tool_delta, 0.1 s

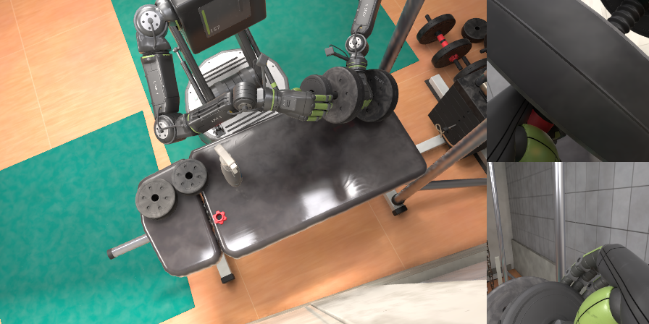R 123 1009 520, 69 63 36, 70 -45 -56, 37, tips 14 19 124, 21 71 125, 4 71 125, -13 67 121, -27 68 110. L 214 1174 536, -31 71 -63, -30 56 78, 19, tips 8 -4 126, 21 -39 68, 6 -38 70, -8 -27 68, -19 -30 69. Base. Camera 1268, -9 95 31, 100 10 0

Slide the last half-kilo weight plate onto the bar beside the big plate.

R501500499500500500486t502513498i500493499m500496499r500499500l500500500 L498501498498498501499t500498500i500499492m500500498r500500498l503499496 B500500500
